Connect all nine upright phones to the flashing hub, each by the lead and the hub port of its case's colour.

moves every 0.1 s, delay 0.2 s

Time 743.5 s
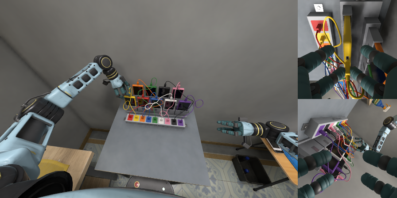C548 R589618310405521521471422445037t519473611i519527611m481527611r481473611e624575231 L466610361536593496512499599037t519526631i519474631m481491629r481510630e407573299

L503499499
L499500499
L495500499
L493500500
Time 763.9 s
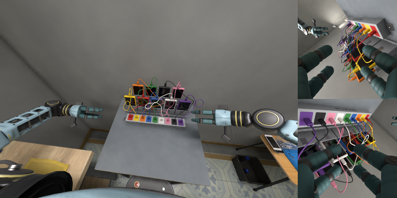C548 R554602317433559544426443465008t519488630i519512629m481513630r481487630e629557228 L430617329598521499484578560042t519529631i519471631m481470631r481529631e379571261

R464497519500515483500
R464498520500516482500t500499500
R463501520500516482500m500501500
R464503520500515482500
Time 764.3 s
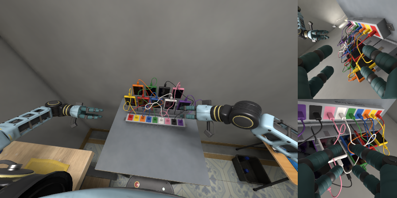C548 R542602323452570552413457477014t519485631i519515631m481515631r481485631e620580244 L430618329598521499484578560042t519529631i519471631m481470631r481529631e379572261

R465508520499515481500
R467511520499515481500
R471516521499514481500
R475521522499513482500
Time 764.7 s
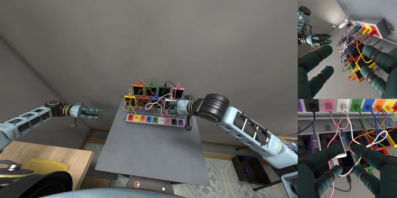C548 R530603330477578558403477493015t519484631i519516631m481516631r481484631e603590267 L430618329598521499484578560042t519529631i519471631m481470631r481529631e379572261

R483522520499511485500
R490521516499509489500
R497516509499505493500
hold
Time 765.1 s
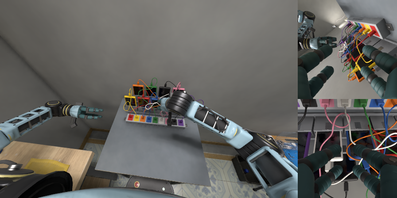C548 R523609337501581559400495508015t519484631i519516631m481516631r481484631e588590278 L430618329598521499484578560042t519529631i519471631m481470631r481529631e380571261

R502504500500501498500
hold
R501500499
hold
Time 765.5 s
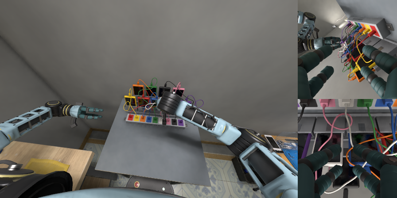C548 R522613339507581558401500511015t519484631i519516631m481516631r481484631e586591279 L430618329598521499484578560042t519529631i519471631m481470631r481529631e380571261

hold
hold
R502500499
hold
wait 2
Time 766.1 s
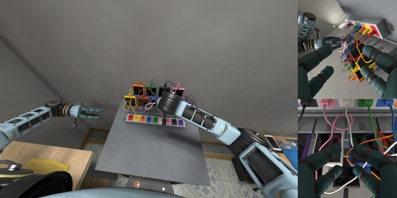C548 R522613339507581558401501511015t519484631i519516631m481516631r481484631e586591279 L430618329598521499484578560042t519529631i519471631m481470631r481529631e380572261

R502504502500500501500t500501500i500499500m500499500r500501500
R502508505
R502512508
R502514510
R502515510
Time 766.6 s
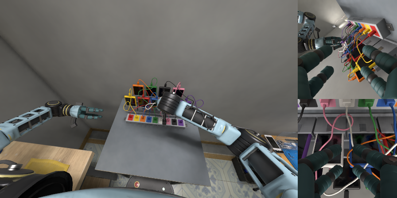C548 R523614341507581558401500512014t519485631i519515631m481516631r481485631e586591279 L430618329598521499484578560042t519529631i519471631m481470631r481529631e380572261

R502514509
R501511507
R501509506
R501506504
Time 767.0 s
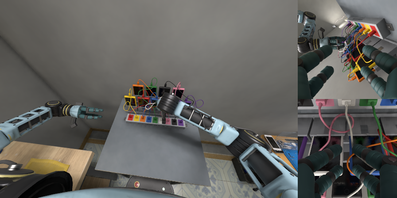C548 R523619344507581558401500511013t519485631i519515631m481515631r481485631e586592278 L430618329598521499484578560042t519529631i519471631m481470631r481529631e380571261

R501504502
hold
hold
R501500499
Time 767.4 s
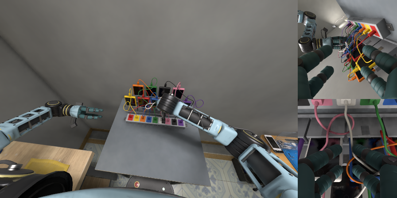C548 R523622346507581558401500511013t519485631i519515631m481515631r481485631e585592278 L430618329598521499484578560042t519529631i519471631m481470631r481529631e380571261

hold
hold
Rt500492500i500508500m500483493r500517493
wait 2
Rt500498500i500503500
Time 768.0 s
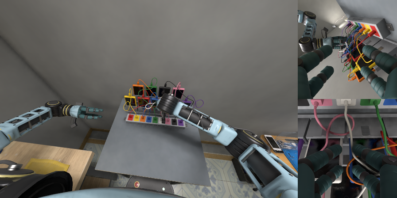C548 R523622346507581558401500511020t519482631i519518631m481509629r481492629e586592278 L430618329598521499484578560042t519529631i519471631m481470631r481529631e380572261

hold
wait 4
Rm500512503r500496503
hold
Rr500496502
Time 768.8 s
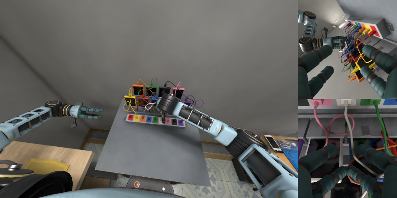C548 R523622346507581558401500511028t519478631i519522631m481508629r481493629e586592278 L430618329598521499484578560042t519529631i519471631m481470631r481529631e380572261

hold
Rm500503500
hold
hold
hold
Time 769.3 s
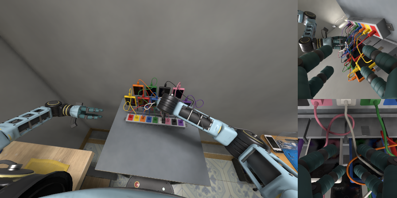C548 R523622346506581558401500511028t519478631i519522631m481519631r481489631e585592278 L430618329598521499484578560042t519529631i519471631m481470631r481529631e380572261

hold
R501500499501498500500
R501500499501493500500
R501500499501488500500
R501500500500485500500
R500499500500484500500
R500499501500485500500
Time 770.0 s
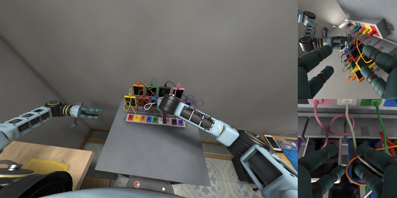C548 R523622346502581559400500503028t519478631i519522631m481519631r481489631e589592277 L430618329598521499484578560042t519529631i519471631m481470631r481529631e380572261

R500499501500489500500
R501499500500493500500
hold
hold
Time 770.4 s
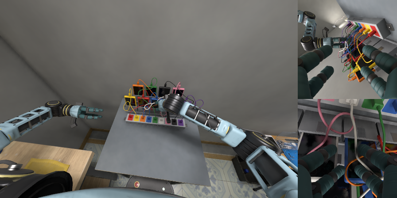C548 R522622347492581558401500487028t519478631i519522631m481519631r481489631e592590276 L430618329598521499484578560042t519529631i519471631m481470631r481529631e380572261

Rr500501501
hold
R501500499m500492500r500502499
Rm500480494r500513493
Rm500480493r500511494
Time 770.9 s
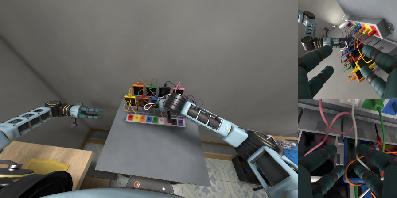C548 R522622347491581558401500485028t519478631i519522631m481518631r481489632e592590276 L430618329598521499484578560042t519529631i519471631m481470631r481529631e380572261

Rr500508496
hold
Rr500505498
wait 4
R500498499
R499496499
R498494498
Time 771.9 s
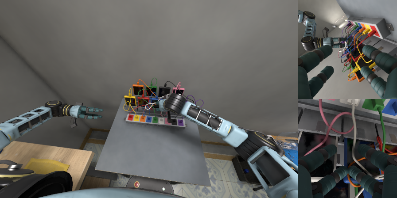C548 R522622347491581558401500485028t519478631i519522631m481508629r481494629e592590276 L430618329598521499484578560042t519529631i519471631m481470631r481529631e380572261

R498493498
R498493498r500507497
R497493499r500512494
R497492500r500517491
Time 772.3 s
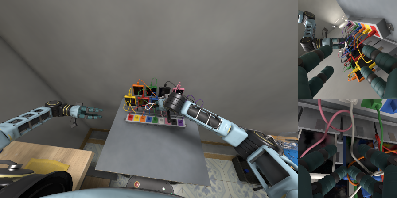C548 R522620346492581558401500486028t519478631i519522631m481507629r481493629e591590276 L430618329598521499484578560042t519529631i519471631m481470631r481529631e379572261

R497492501r500521488
R497491502
R497492503r500521487
R500501498500500500500
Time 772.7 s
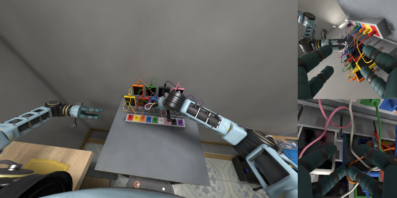C548 R521618347492581558401500486028t519478631i519522631m481507628r481492629e590589277 L429618329598521499484578560042t519529631i519471631m481470631r481529631e379572261

hold
Rr500521487
Rr500521487
hold
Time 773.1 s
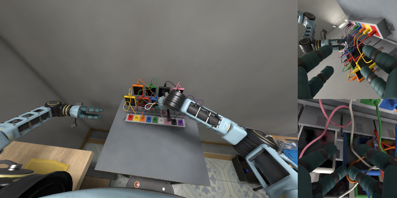C548 R522618347492581558401500487028t519478631i519522631m481507628r481493629e591589277 L430618329598521499484578560042t519529631i519471631m481470631r481529631e379572261

hold
R499499499500499500500
R499497498500498500500
R500494498
R500492499
R500491501501499500500
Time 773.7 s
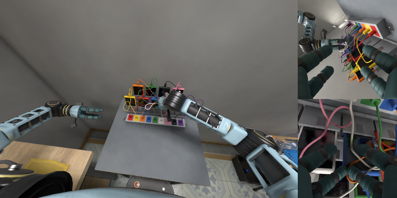C548 R522618346492581558401500486028t519478631i519522631m481507628r481493629e591589277 L430618329598521499484578560042t519529631i519471631m481470631r481529631e379572261

R500493503r500521487
R500495505
R501497506r500514493
R502498506r500507497
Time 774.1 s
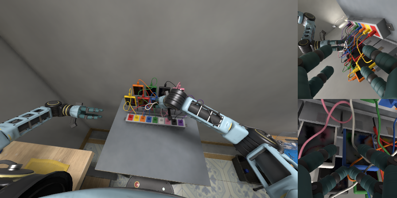C548 R522616348491581558401500485028t519478631i519522631m481508628r481495628e591588278 L430618329598521499484578560042t519529631i519471631m481470631r481529631e380572261

R503498506r500505498
R504499507r500509496
R504500508
R505500508r500506497
